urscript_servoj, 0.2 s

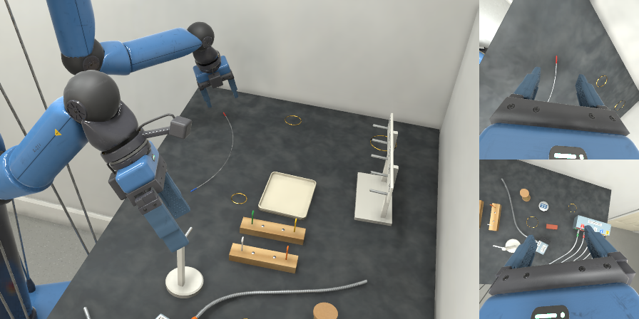R joints 5 11 131 0 -107 150, 538 -256 374, 57 -5 -82, 34 -90 29, 94. L joints 53 -2 93 -1 -72 -110, 333 551 78, 20 28 -94, 81 49 32, 70. Torso joints 816. Base. Camera 797 -855 1006, -22 76 -61, 95 31 5
servoj([0.0876, 0.1946, 2.2781, -0.0001, -1.8651, 2.6145]) # right
rq_move(0) # right
servoj([0.9185, -0.0304, 1.6272, -0.0106, -1.2488, -1.9276]) # left
rq_move(65) # left
set_torso([0.816])
set_base([0.000, 0.000, 0.0000])

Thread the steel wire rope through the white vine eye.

servoj([0.9127, -0.0269, 1.6214, -0.0174, -1.2540, -1.9217]) # left
rq_move(174) # left
set_base([0.000, 0.000, -0.0001])
